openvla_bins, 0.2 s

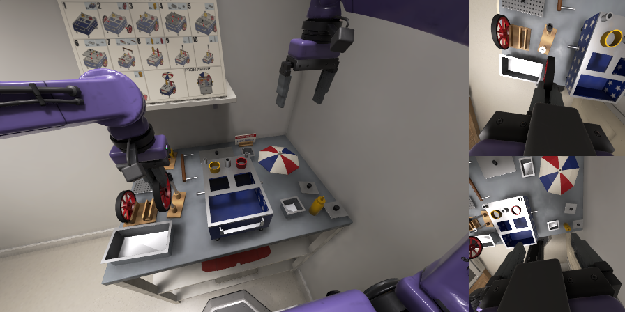R 167 -144 397, 0 73 68, 98 -14 15, 94. L -190 63 390, -2 71 70, 98 -12 16, 13. Base. Head -12 43. Camera 572, 0 -73 -68

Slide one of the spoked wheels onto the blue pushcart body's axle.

128 128 128 128 128 128 255 147 133 155 137 126 129 0 128 128 128 128 128
